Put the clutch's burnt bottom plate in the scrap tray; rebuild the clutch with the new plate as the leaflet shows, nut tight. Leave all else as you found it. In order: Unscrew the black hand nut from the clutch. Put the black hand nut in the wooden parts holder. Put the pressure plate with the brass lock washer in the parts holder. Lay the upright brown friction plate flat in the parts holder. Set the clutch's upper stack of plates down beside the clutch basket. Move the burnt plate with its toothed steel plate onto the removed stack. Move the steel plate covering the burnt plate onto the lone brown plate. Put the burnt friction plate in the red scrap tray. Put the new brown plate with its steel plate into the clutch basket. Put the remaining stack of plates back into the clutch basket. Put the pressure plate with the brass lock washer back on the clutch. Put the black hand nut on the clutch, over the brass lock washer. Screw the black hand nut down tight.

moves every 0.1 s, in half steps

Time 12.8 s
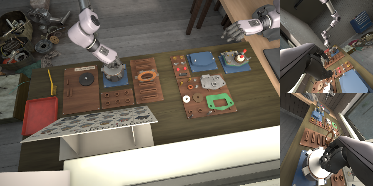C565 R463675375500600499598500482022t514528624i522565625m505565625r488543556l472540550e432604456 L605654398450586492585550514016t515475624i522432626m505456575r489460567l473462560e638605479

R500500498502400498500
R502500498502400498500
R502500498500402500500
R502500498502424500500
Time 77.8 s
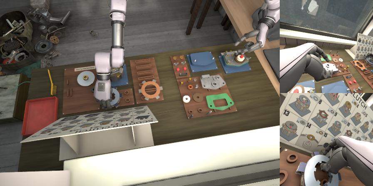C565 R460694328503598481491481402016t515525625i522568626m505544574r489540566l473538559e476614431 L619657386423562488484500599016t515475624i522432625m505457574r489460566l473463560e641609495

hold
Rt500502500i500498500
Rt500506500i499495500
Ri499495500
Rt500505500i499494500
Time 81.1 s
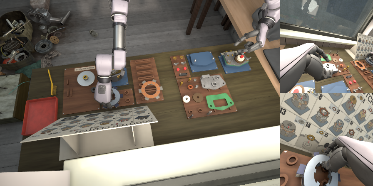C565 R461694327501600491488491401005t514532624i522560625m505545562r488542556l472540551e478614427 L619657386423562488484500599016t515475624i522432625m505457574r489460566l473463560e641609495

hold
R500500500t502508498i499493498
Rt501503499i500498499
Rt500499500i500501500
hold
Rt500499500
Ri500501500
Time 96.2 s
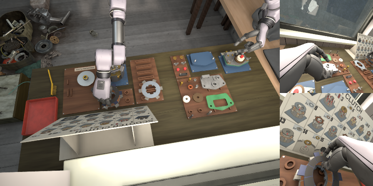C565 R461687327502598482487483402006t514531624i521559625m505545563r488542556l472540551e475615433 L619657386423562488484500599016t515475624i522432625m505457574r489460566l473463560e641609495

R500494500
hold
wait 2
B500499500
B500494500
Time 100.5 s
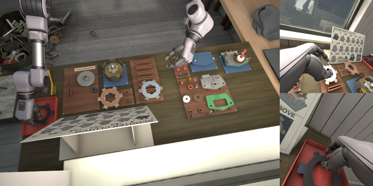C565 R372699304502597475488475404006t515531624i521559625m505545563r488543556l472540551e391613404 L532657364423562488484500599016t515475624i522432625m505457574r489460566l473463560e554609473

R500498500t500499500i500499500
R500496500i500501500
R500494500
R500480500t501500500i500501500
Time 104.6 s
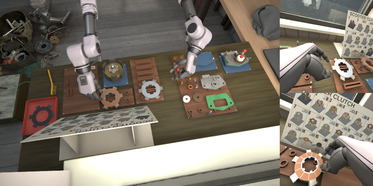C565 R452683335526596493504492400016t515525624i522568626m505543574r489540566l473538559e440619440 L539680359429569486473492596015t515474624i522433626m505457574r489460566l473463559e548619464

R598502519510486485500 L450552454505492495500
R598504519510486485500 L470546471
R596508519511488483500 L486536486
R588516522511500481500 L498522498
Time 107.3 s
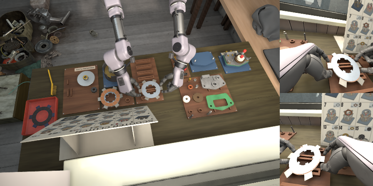C565 R496697346555583503496507400016t515525624i522568626m505543574r489540566l473538559e463617440 L530697352434574486469491595015t515475624i522433626m505457574r489460566l473463559e544616449

hold
hold
hold
R502500500
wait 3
Rt500503500i500496500 Lt500497500i500505500
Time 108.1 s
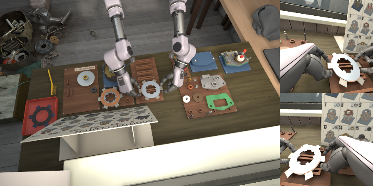C565 R496697347555583503496507400015t515525624i522568626m505543574r489540566l473538559e464617440 L530697352434574486469491595015t515474624i522433626m505457574r489460566l473463559e544616449

Rt500504500i499494500 Lt500495500i500506500
Rt500504500 Li500506500
Rt500504500i499494500 Lt500496500i500506500
Rt500504500i499494500 Lt500501500i500502499
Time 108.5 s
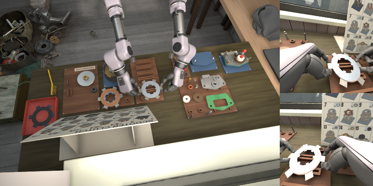C565 R496697347555583503496507400008t515530624i522562626m505543574r489540566l473538559e464617440 L530697352434574486469491595008t515471625i522439626m505457574r489460566l473463559e544616449

Rt500499500i500498499 Lt500494498i499508497m500500499r500500499l500500499
Rt501506498i500492497l500500499 Lt501487496i499513495m500500497r500500497l500500498
Rt501513496i499487494m500500497r500500497l500500497 Lt502482495i499516494l500500497
Rt502517494i499483493 Lt502483495m500500497r500500497
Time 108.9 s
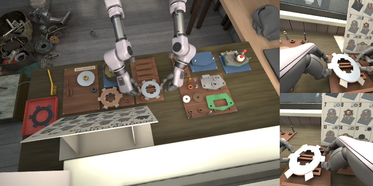C565 R496697347555583503496507400006t515531624i522560625m505543572r489540564l473538557e464617440 L530697352434574486469491595006t515469624i522440625m505457572r489460564l473462557e544616449

Rt502516495m500500497r500500497l500500498 L500500500i499516494m500500497r500500497l500500498
Rm500500497r500500497l500500498 Lm500500497r500500497l500500498
Rm500500497l500500498 Lm500500497r500500497l500500498
Rm500500497r500500497l500500498
Lt503483495m500500497r500499497l500499498
Rm500500497r500501497l500501498
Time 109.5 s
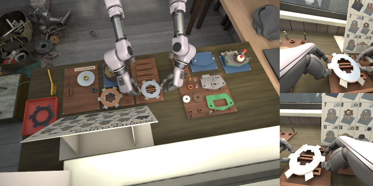C565 R496697347555583503496507400006t514531624i522560625m505544567r489541559l473538554e464617440 L530697352434574486469491595006t514469624i522441625m505457567r489460559l473462554e544616449

R500498502 L500498500m500500497r500499498l500499498
R500492500502500498500m500500497r500501498l500501498 L500494500502500502500
R500484500503500496500 L502484502501500504500m500499498r500499499l500499498
R500476500503500494500m500501498r500501499l500501498 L502474500501500506500
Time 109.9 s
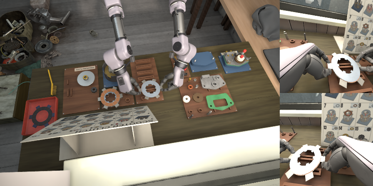C565 R496695347556583504496508400006t514531624i522560625m505544564r488542557l473539552e463617441 L530696352433573486469490595006t514469624i522441625m505456564r488458557l473461552e543616450

R499468506502500490500 L501468506501500508500
R498458512500500486500 L502460512498500512500
R498454524502498484500 L505456523496500514500
R501450533503498482500 L507450533498500514500
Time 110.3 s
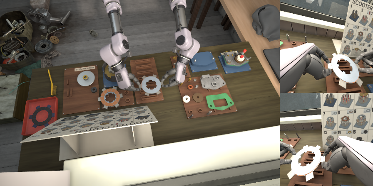C565 R497687350563577505497509400006t514531624i522560625m505545563r488542556l472540551e461618447 L530687354428568486470488595006t514469624i522441625m505456563r488458556l472461551e543618457

R502446541503500480500 L507446544500500512500
R502446553505500481500 L508442554500500510500
R503448561507498479500 L507444562503500509500
R504448563508498477500 L508446566503500507500
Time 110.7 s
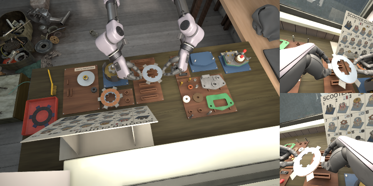C565 R498675360574567508499513401006t514531624i522560625m505545563r488542556l472540551e459618459 L532675366423562486471485594006t514469624i522441625m505456563r488458556l472461551e542618471

R504448565508500477500 L508446566503500505500
R504454563507500479500 L507450562503500505500
R506458556507500481500 L508454556
R503466547505500483500 L505462547502500502500
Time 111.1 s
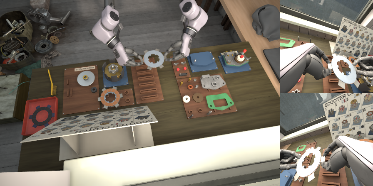C565 R499664374583555511501518402006t514531624i522560625m505545563r488542556l472540551e458617472 L533664379422560486470483594006t514469624i522441625m505456563r488458556l472461551e539616485

R502472537502500486500 L504470537
R500482524502498490500 L502482527
R502490514499498494500 L503490517498500500500t505483495m500499499r500499499l500499500
R501496506496500497500t504516495r500501499 L501496508496500499500
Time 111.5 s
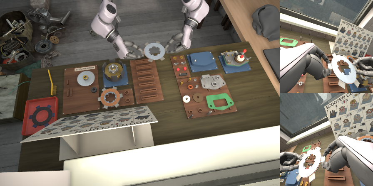C565 R500660380586549512503519402006t514531624i522560625m505545563r488542556l472540551e456615478 L534659385422561486470483594007t514469624i522441625m505455563r488458556l472460551e538615492

R499498504
R500500502498500500500
hold
hold
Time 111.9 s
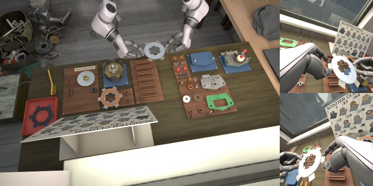C565 R500660381587549511502517402006t514531624i522560625m505545563r488543555l472540551e456615479 L533659386422560485470484594007t515469624i522440625m505455562r488457556l472460551e538615492

hold
B500496500
B500487500
B500473500
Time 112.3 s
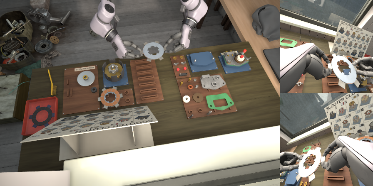C565 R497660380587549511502517402006t514531624i522560625m505545563r488543555l472540551e454615479 L531659385422561485470484594007t515469624i522440625m505455562r488457556l472460551e536615492

B501459500
B501449500
B500443500
B500439500
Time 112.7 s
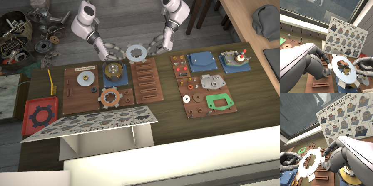C565 R474660376587549511502517402006t514531624i522560625m505545563r488543555l472540551e434615475 L508659382422560485470484594007t515469624i522440625m505455562r488457556l472460551e516615489

B500439500
B501442500
B501450500
L502500500 B500462500
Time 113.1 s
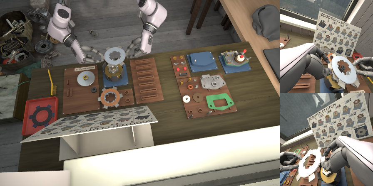C565 R452660373586549511502517402006t514531624i522560625m505545563r488543555l472540551e409615471 L486659378421560485470484594007t515469624i522440625m505455562r488457556l472460551e491615485

B500474500
R502500500 B500488500
hold
hold
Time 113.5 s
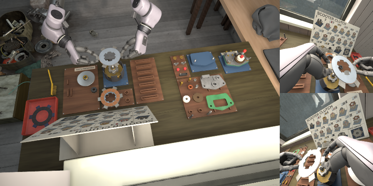C565 R446660372587549511503517402006t514531624i522560625m505545563r488543555l472540551e402615470 L480659377422560485470484594007t515469624i522440625m505455562r488457556l472460551e484615484

hold
hold
hold
hold
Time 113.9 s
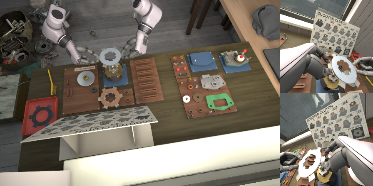C565 R446660372587549511502517402006t514531624i522560625m505545563r488543555l472540551e403615470 L480659377422560485470484594007t515469624i522440625m505455562r488457556l472460551e485615484

R500516500500500502500 L500516500500500498500
R500534500499500506500 L500534500
R500546502499500508500 L498548502501500496500
R500554502498500510500 L498554502499500492500
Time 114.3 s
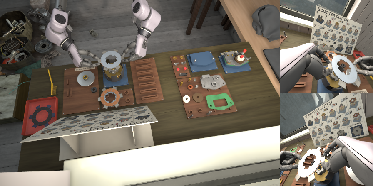C565 R446668372584553511502517401006t514531624i522560625m505545563r488543555l472540551e403615469 L480667377423563486470485594007t515469624i522440625m505455562r488457556l472460551e486615483

R498554502498500510500 L498554502501502492500
R500546500499500508500 L498546500501500494500
R500538500499500506500 L500538500501500494500
R500530500499500506500 L500532500501500494500
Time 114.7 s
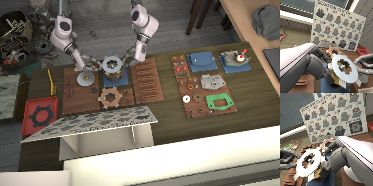C565 R446677372581557510501516401006t515531624i522560625m505545563r488543555l472540551e403616467 L479677377426566486470486594007t515469624i522440625m505455562r488457556l472460551e486616481

R500516500 L500518500
hold
hold
Rt505517495
R500500500
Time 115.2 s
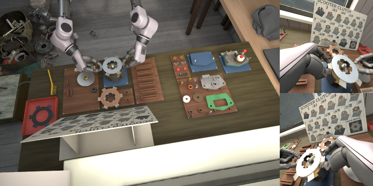C565 R446679372581558510501516401006t515531624i522560625m505545563r488543555l472540551e403616466 L480678377427567486469486594007t515469624i522440625m505455562r488457556l472460551e486616480

hold
R502500500 L502500500
hold
hold
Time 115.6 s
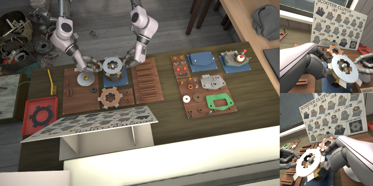C565 R446679372581558510501516401006t516531624i522560625m505545563r488543555l472540551e403616466 L480678377427567486469486594007t515469624i522440625m505455562r488457556l472460551e486616480

hold
R500508498 L500508500500500498500
R500516498498500502500 L500516498499500496500
R500518498497500504500 L500518498
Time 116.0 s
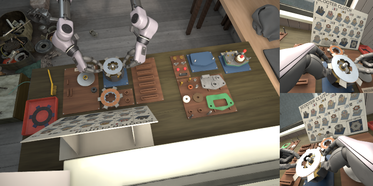C565 R446681372580559510501515401006t516531624i522560625m505545563r488543555l472540551e403616465 L480680377428568486469487594007t515469624i522440625m505455562r488457556l472460551e486616480

R500516500 L500518498500500498500
R502520500499500504500t502517495i499485495 L500520500501500496500
R504526501 L496526499501500496500t499483494i499517493
R506530503499502504500t497517495i499484494 L494530501501500496500
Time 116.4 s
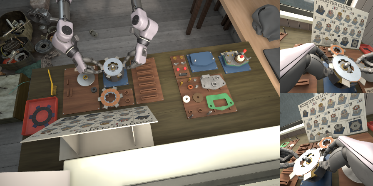C565 R445682371579560510501515401008t522529624i521559625m505545563r488543555l472540551e402616464 L481682377429569487470487594009t521472624i521442625m505455562r488457556l472460551e488616479

R510532504499502506500 L491534503
R514530504 L489538504501498494500
R514516504500502502500t500510497i499492497r500499501 L498520502t504483496
R513512508500500502500t501505499i500495499m500500501l500500501 L497512504
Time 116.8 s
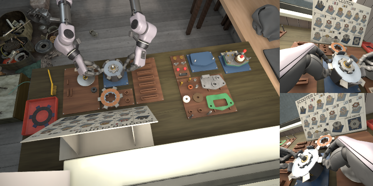C565 R444688371578562509500514401000t515540622i521550622m505545563r488543556l472540551e403617463 L480687376430570487469487594007t514470624i521441625m505455562r488457556l472460551e487617477

Rt501506498i499494498 L499506504500500498500
Rt501508497i499493497
Rt501509497i499491497m500500499 Lt506483495
Rt502509497l500500499
Rt502508497i499492497 L497502504t504488497i499512496
Rt502502499i500499499m500500503r500499502l500499502 L497500504t501497499i500503499
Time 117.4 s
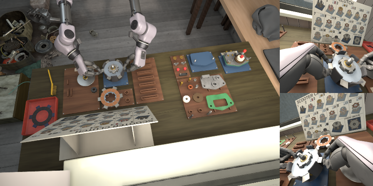C565 R444688371577563508500514401000t514540622i521549623m505545563r488542556l472540551e403617463 L480688376431571487469488594007t515470624i521441625m505455562r488457556l472460551e487617477

R515502508t501492502i501511502m500499506r500498506l500499504 Lt500501500i500499500
R515500508t501486502i502518503m500497509r500498508l501497506 L497498504
R513494506t500487502i502519503m500499508r500498507l501498506 L502494502500500500500t500501500
R508478501498500498500t501488501i502518503r500500504l500499505 L508480501496500497500t500501500i500500499
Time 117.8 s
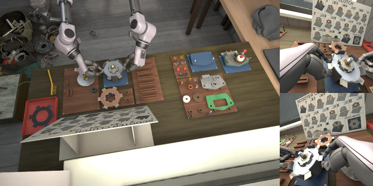C565 R444688372577563509500514401006t515529624i522559623m505542572r489540564l473537557e403617463 L480687377431571487469487594010t515472624i522438626m505455562r488457556l472460551e487617477

R504462488494500497500t500495501i501516503r500500502 L513464496495500495500t500503500i500498499
R494454471t500499501i500504501m500501501 L516452478t500504500i500494500m500501504r500501503l500501503
R492452446498498502500t500501500i500497500 L513450453t500502500m500502507r500501505l501502505
R501466415499498506500 L512466421t500501500i500496501m500502507r500501505l501502506
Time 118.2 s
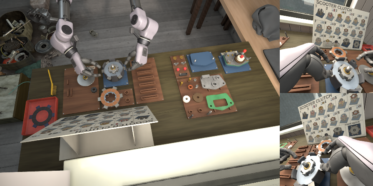C565 R444679366577563508500512401018t515525625i523571626m505543574r489540566l473537560e404617462 L483678372432572485469490594015t515475624i522434625m505456566r488458558l473461554e486617476

R504488397498500512500i500496500 L507490402500500502500m500501507r500501506l500501505
R497512400497500520500i500498500 L496514398m500500505r500501505
R491528412496500528500 L486532405r500501504l500500502
R488542423495500534500 L478548418500498502500r500501502
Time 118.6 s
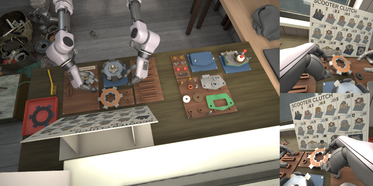C565 R443680345568573507499510400015t515526624i522568626m505544574r489540566l473537560e406619443 L482680351431571485469490595016t515475624i522432626m505457573r489459565l473462559e489618456

R489548440495500534500 L478554436m500500501
R494546461496500524500 L484548459498498498500
R499538478498500514500 L489538478499498494500
R499522492499500508500 L495520493
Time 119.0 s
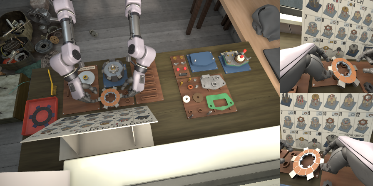C565 R441690334554584505498507400015t515526624i522568626m505544574r489540566l473537560e409617431 L479690341432572484468491594016t515475624i522432626m505457574r489460566l473462559e490617442

L498508500
hold
hold
hold
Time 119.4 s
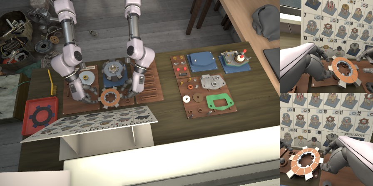C565 R441691334553585505498507400015t515526624i522568626m505544574r489540566l473537560e410617431 L478691341433572484468491594016t515475624i522432626m505457574r489460566l473462559e490617442

R504516501 L498516500502500498500
R508534501500500502500 L494534499
R508538501 L492536497501500496500
R506532501 L494532499
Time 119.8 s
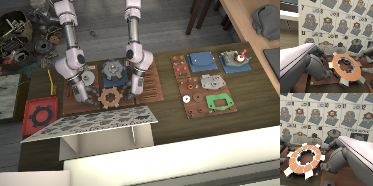C565 R443697335552585505498506400015t515526624i522568626m505544574r489540566l473537560e410616428 L477697340434573485468490594016t515475624i522432626m505457574r489460566l473462559e491616438

R502518502 L496518499
L500508500500500498500
hold
L500498500
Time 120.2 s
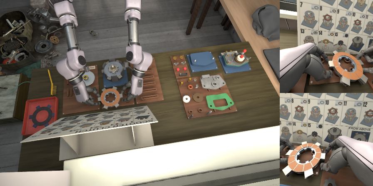C565 R443699335552585505498506400015t515526624i522568626m505544574r489540566l473537560e410616427 L477699340435574485468491594016t515475624i522432626m505457574r489460566l473462559e491615436

hold
hold
Ri500497500 Lt500498500i500503500
Rt500504500i500494500 Lt500495500i499506500
Li499506500
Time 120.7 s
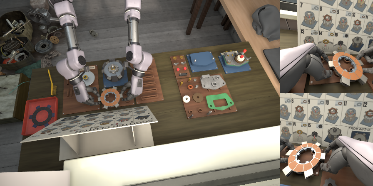C565 R443699335552585505498506400013t515526624i522565626m505544574r489540566l473537560e410616427 L477699340435574485467491594012t515473624i522435626m505457574r489460566l473462559e491615437

Rt500504500i500494499 Lt500496500i499506500
Rt500504500i500494499 Lt500496500i499506500
Rt500499500i500499500 Lt500499500i500503499
Rt500506498i499494498m500500499r500500499l500500499 Lt501493498i499508497m500500499r500500499l500500499
Rt501512496i499488495m500500497r500500497l500500497 Lt502486496i499514494m500500497r500500497l500500497
